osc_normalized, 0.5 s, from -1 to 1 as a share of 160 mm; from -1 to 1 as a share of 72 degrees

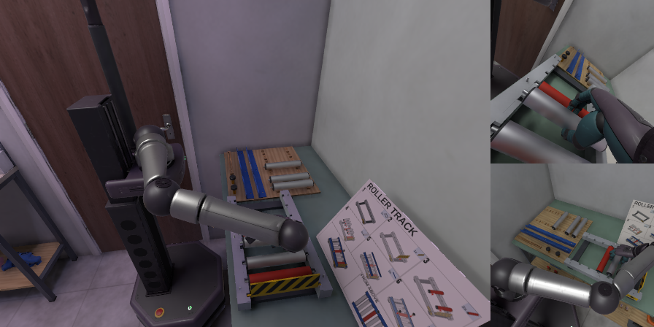R 467 -317 89, 0 16 -99, 2 99 16, 31, tips 16 23 124, 25 69 125, 7 70 125, -10 43 55, -22 42 51. Base. Camera 325 -833 745, 9 83 -55, 99 -13 -3

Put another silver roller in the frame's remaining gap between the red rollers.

[0.002, 0.016, 0.002, 0.000, 0.000, 0.000, 0.66, 0.000, 0.000, 0.000, 0.000, 0.000, 0.000, 0.000, 0.000, 0.000, 0.000, 0.000, 0.000, 0.000, 0.000, 0.000, 0.000, 0.000, 0.000]
